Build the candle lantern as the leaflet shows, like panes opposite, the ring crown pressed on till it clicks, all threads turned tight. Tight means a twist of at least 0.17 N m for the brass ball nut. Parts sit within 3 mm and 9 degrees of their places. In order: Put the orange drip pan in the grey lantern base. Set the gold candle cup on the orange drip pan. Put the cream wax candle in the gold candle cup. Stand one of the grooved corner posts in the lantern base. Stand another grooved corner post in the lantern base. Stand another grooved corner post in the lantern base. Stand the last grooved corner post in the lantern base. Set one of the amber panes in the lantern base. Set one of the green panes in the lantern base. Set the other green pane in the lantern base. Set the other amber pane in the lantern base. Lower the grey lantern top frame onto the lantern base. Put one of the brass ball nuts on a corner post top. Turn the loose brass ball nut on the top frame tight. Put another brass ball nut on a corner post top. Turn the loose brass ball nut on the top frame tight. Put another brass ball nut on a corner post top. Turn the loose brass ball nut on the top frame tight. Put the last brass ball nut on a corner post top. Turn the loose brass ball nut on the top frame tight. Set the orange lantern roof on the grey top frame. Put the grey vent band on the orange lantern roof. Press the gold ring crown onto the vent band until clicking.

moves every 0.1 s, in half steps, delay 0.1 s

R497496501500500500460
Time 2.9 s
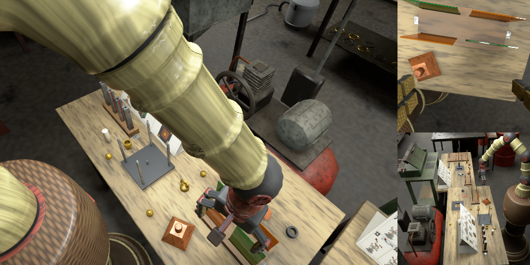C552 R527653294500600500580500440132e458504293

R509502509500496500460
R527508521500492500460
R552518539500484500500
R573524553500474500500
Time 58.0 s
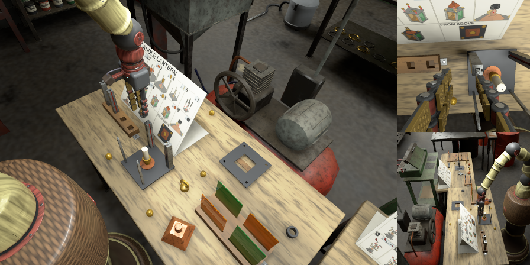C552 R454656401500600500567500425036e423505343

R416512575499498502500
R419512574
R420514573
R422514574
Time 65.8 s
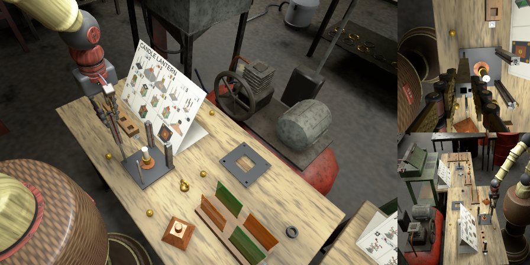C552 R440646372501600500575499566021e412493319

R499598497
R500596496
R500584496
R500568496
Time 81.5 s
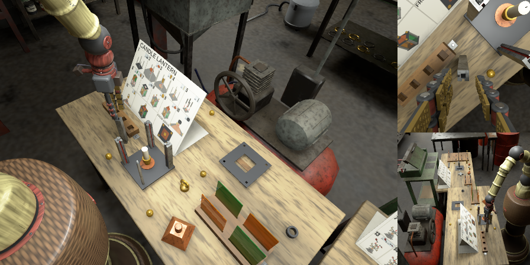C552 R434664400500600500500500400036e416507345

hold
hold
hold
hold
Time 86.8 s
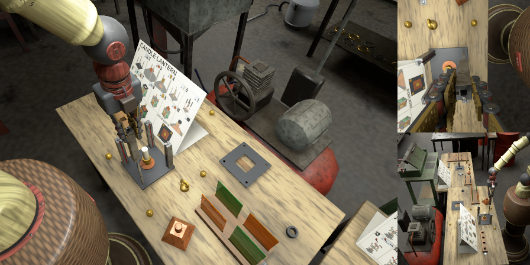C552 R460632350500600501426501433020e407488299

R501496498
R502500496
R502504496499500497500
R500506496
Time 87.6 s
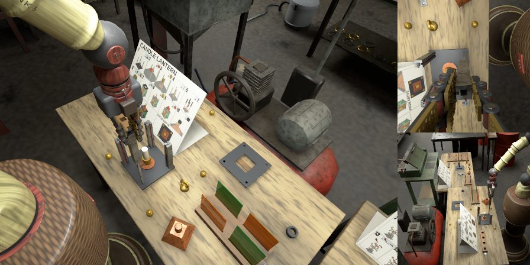C552 R460635350501600501426501433020e408489301

R499506497
R501506498
R501504498
R499504497
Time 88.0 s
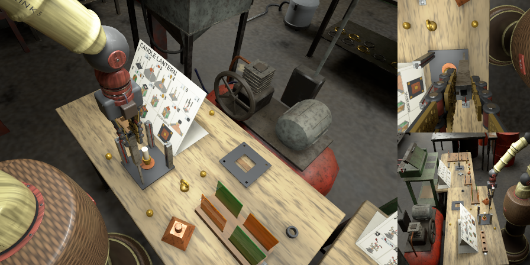C552 R461637350501600501426501433020e410489302

R499506497
hold
hold
hold
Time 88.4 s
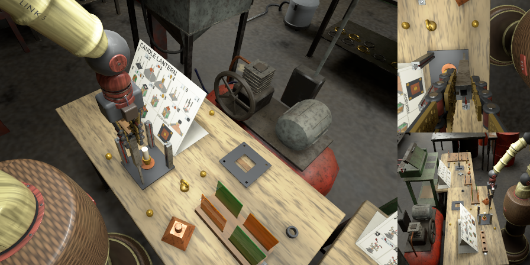C552 R461639350501600501426501433020e411490303

hold
hold
hold
R497496496
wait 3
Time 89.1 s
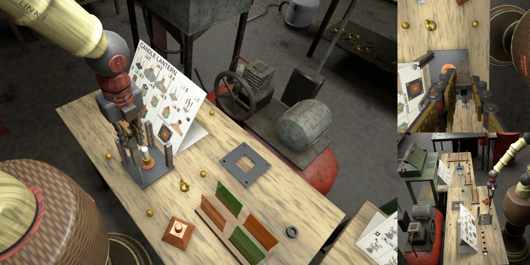C552 R460639350501600501426501433020e411490303

R499518497
R502546496
R502576496
R503592499
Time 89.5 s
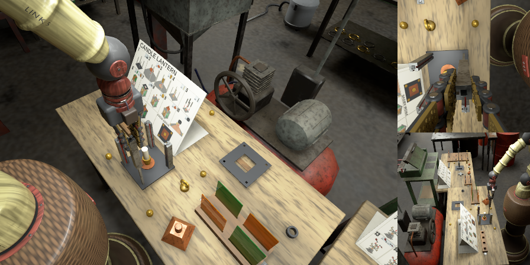C552 R460646350501600501426501433020e417493309

R501600498
R500596496
R500584496
R500568496
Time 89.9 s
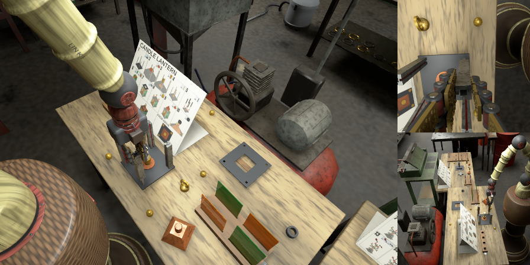C552 R461666350500600501426501433020e430503321

R499544497
R500524496
R502506496
R500500496
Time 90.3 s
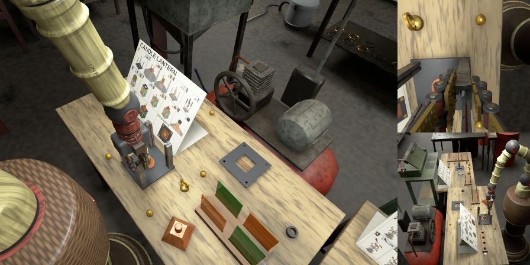C552 R461676350501600501426501433021e435508325

hold
hold
R501496498
hold
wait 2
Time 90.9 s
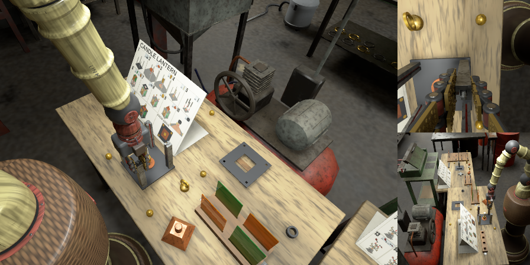C552 R461676350501600501426501433020e435508325

R501498498500500500511
hold
hold
hold
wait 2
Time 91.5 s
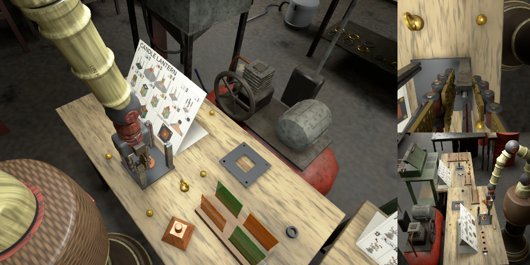C552 R461676350501600501426501433032e435508325

hold
hold
R497472496
R500444496500500500496
R511414492
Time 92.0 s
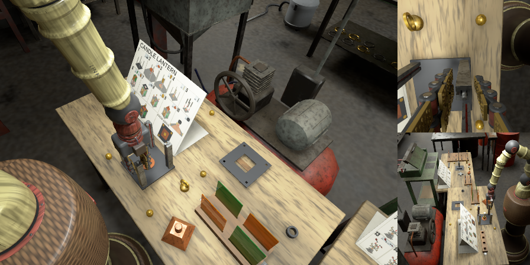C552 R461673350501600501426501433032e431505322

R523408483
R556436469
R585476453
R606504443
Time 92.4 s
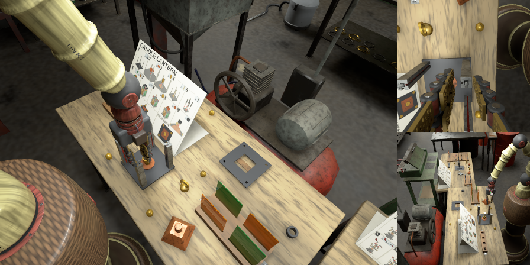C552 R468658345501600502426502433028e429498313

R609510441497502501500
R606510439
R603510440
R601510439
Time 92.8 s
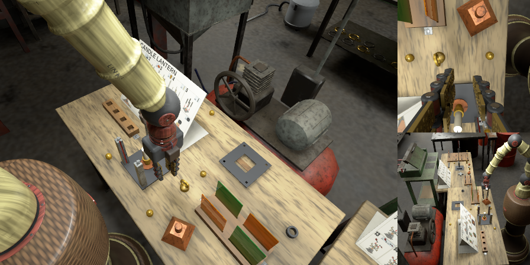C552 R490660334499600501425500434028e442502310

R602510441
R602510441498502499500
R597510446
R581510455
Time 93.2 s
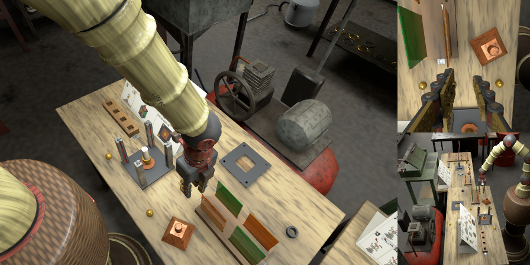C552 R510663322499600501425500434028e455508305

R557506467
R527502483
R508498493
hold
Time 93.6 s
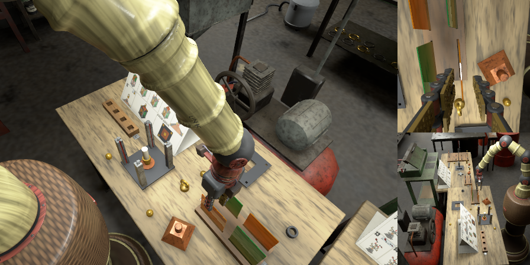C552 R521664316499600500425500434028e460511304

hold
hold
hold
R497496501
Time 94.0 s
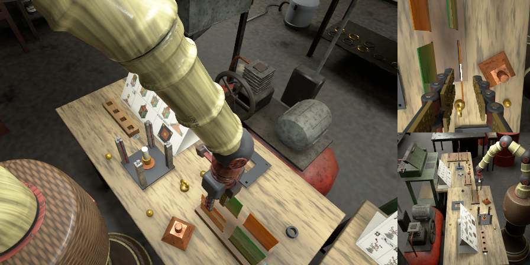C552 R521664316500600500425500434028e460511304

R496496503
hold
hold
hold
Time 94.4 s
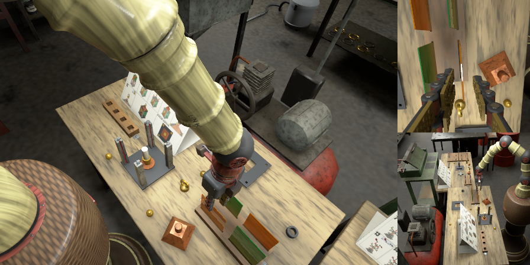C552 R521664317500600500425500434028e459511304

R504514505
R510532510500498500500
R510552510
R506560506
